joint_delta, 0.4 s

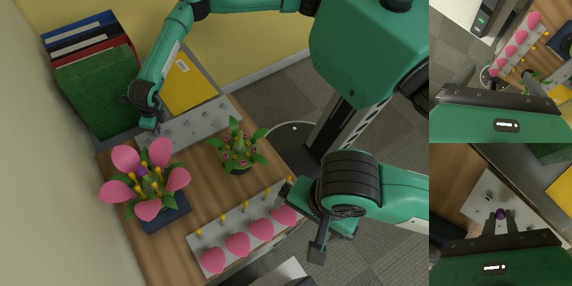R joints 88 32 -100 71 -88 78 79, 720 -228 866, 0 0 -100, -63 -77 0, 23. L joints 122 53 -104 97 -70 99 -112, 575 318 1158, 0 0 -100, 42 -91 0, 110. Torso joints 611. Base. Camera 799 349 1716, -24 -43 -87, -87 50 -1

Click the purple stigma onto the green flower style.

R578512531597534582581477 B500500500
